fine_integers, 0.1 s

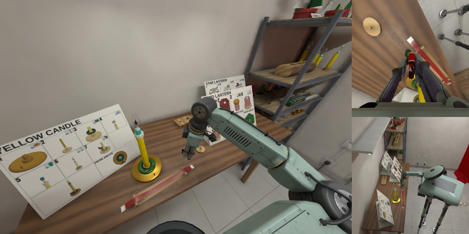R 585 -57 893, 2 16 -99, -98 19 1, 18. Base. Camera 243 0 1345, 81 0 -59, 0 -100 0
58533,-5717,89276,-19138,23325,1695,1797,0,0,0

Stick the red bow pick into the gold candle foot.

58452,-5583,89324,-19333,23171,1713,47,-1,-2,0
